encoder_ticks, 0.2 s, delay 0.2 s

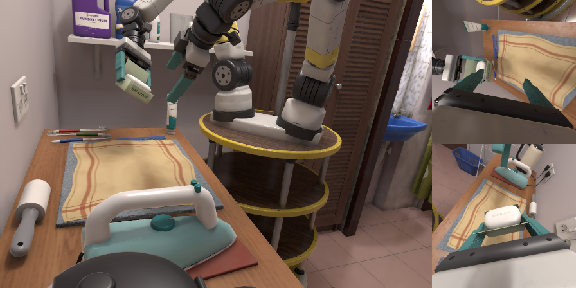R joints 103 7 62 126 49 48 19, 484 -311 1071, 57 47 -67, 82 -27 51, 92. L joints -3 32 20 86 24 70 -36, 555 -135 1118, -25 -61 -75, 66 46 -59, 104. Camera 1251 290 1250, -87 -36 -34, -41 91 10
3220,2128,2751,3487,2605,2597,2267,92,2010,2411,2279,3024,2317,2839,1643,104

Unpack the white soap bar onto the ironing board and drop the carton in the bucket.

3057,2118,2677,3486,2416,2492,2776,90,1965,2450,2324,2975,2220,2847,1470,104
